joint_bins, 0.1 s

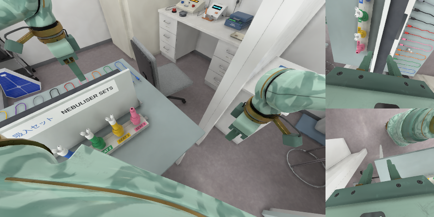R joints 104 40 -107 126 117 -91 53, 354 -142 230, 1 0 -100, -87 50 0, 40. L joints 83 88 -65 120 143 -128 50, 337 422 332, 0 0 -100, 49 87 0, 42. Torso joints 409. Base. Head 20 55. Camera 112 25 615, 54 20 -82, 34 -94 0

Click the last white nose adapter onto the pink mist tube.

128 128 128 128 128 128 128 93 128 128 128 128 128 128 128 97 128 126 130 118 128 128
